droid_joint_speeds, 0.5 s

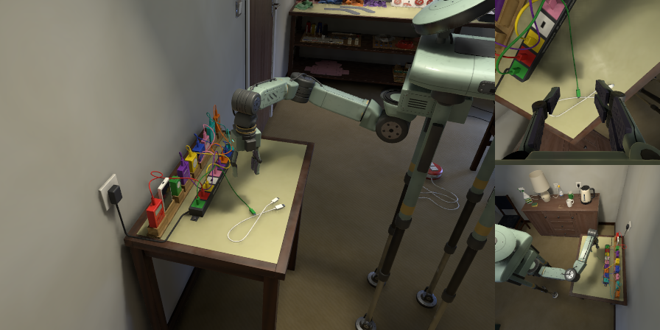R joints 0 102 -78 85 101 -101 -52, 633 386 142, 1 3 -100, -66 -75 -3, 60. Torso joints 600. Base. Camera 200 1275 872, 35 -73 -58, -90 -43 0

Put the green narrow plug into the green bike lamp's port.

[0.04, -0.08, -0.01, 0.07, -0.01, 0.04, 0.05, 0.50, 0.000, 0.000, 0.000, 0.000]
